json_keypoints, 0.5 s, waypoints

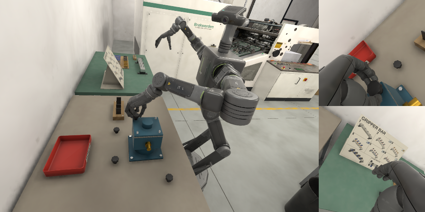R 332 -385 366, 0 0 -100, 100 0 0, 96, tips 15 -12 123, 21 106 124, 4 106 125, -13 107 122, -28 104 102. L 442 338 182, 0 -1 -100, -100 -8 0, 23, tips 15 -27 124, 23 -66 125, 5 -66 125, -10 -43 56, -22 -42 51. Base. Camera 373 945 641, -5 -84 -54, -99 -2 13
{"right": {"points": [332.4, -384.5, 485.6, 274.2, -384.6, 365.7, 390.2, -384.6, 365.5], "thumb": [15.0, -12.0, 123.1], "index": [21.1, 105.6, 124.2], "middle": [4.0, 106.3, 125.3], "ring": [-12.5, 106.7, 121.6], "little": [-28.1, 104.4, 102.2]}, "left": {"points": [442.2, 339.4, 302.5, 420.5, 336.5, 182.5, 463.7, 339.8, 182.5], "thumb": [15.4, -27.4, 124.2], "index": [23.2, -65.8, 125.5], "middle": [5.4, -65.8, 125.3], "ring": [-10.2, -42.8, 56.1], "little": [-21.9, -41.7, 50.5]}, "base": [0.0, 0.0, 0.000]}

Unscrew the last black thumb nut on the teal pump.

{"right": {"points": [332.4, -384.9, 485.0, 274.2, -385.0, 365.1, 390.2, -385.1, 364.9]}, "left": {"points": [441.4, 339.9, 302.0, 435.8, 326.7, 182.0, 447.9, 352.2, 181.9], "thumb": [18.4, -48.8, 117.6], "index": [21.5, -52.8, 121.6], "middle": [5.4, -53.8, 120.4], "ring": [-10.3, -43.1, 56.1], "little": [-21.2, -40.9, 51.0]}, "base": [0.4, 0.6, 0.000]}
